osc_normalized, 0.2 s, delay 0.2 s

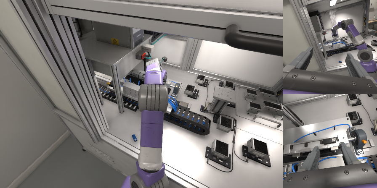R 223 -764 298, -1 -65 -76, -100 1 1, 60. L 300 107 514, -2 -100 -7, -91 4 -41, 94. Camera 9 -73 825, 34 -63 -70, -88 -47 0

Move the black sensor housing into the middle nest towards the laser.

[0.000, 0.000, 0.000, 0.000, 0.000, 0.000, -0.28, 0.000, 0.000, 0.000, 0.000, 0.000, 0.000, -1.00]
